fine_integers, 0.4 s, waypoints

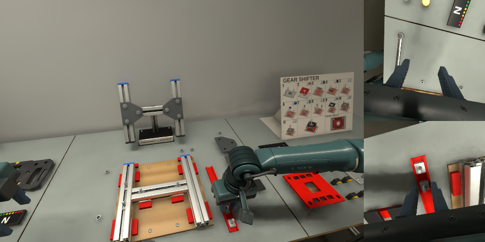R 320 -199 883, 0 0 -100, -1 100 0, 26. L 349 336 993, 0 0 -100, 100 0 0, 58. Base. Camera 115 -16 1382, 79 -15 -59, -18 -98 0
31996,-19918,88329,-90,31400,-20,2602,34880,33564,99251,-22223,-22198,-31,5779,0,0,0

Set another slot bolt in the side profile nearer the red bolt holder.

32002,-19925,88167,-181,31392,41,2,34892,33596,99274,-22188,-22174,-39,5778,-39,23,1
